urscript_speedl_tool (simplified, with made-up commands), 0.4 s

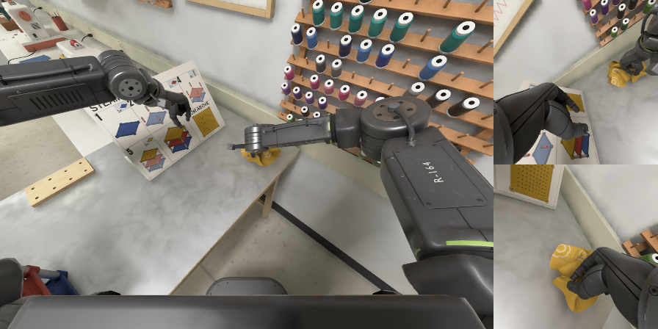R 28 519 452, 0 100 0, 13 0 99, 0, tips 13 34 103, 14 46 104, 6 38 53, -8 36 47, -18 35 43. L -193 340 431, 0 100 0, -42 0 -91, 14, tips 13 -21 105, 13 -58 106, 5 -36 62, -8 -34 56, -18 -33 50. Base. Head 0 52. Camera 562, 0 79 61, 100 0 0

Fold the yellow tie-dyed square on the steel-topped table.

right: speedl(in_tool([0.000, 0.000, 0.000, 0.00, 0.00, 0.00]), a=5)
right: rq_move(255)
right: set_thumb([0.000, 0.000, 0.000])
right: set_index([0.000, 0.000, 0.000])
right: set_middle([0.000, 0.000, 0.000])
right: set_ring([0.000, 0.000, 0.000])
right: set_little([0.000, 0.000, 0.000])
left: speedl(in_tool([0.000, 0.000, 0.000, 0.00, 0.00, 0.00]), a=5)
left: rq_move(211)
left: set_thumb([0.000, 0.000, 0.000])
left: set_index([0.000, 0.000, 0.000])
left: set_middle([0.000, 0.000, 0.000])
left: set_ring([0.000, 0.000, 0.000])
left: set_little([0.000, 0.000, 0.000])
set_base([0.000, 0.000, 0.000])
set_head([0.00, 0.00])
